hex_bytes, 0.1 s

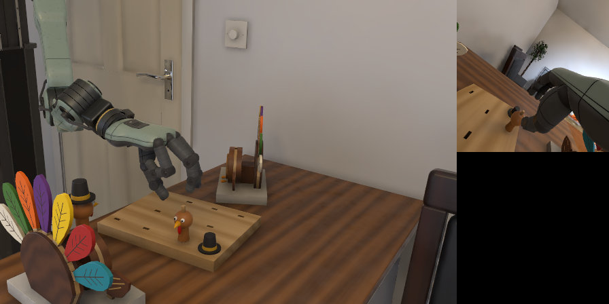R -86 336 786, 43 88 -20, 78 -47 -42, 57, tips 19 18 148, 31 94 150, 8 94 150, -14 48 79. Camera 477, 1 32 95, 100 -4 0

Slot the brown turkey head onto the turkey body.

8047F28368008008008CC8008338008007CA8008007DA800800800800
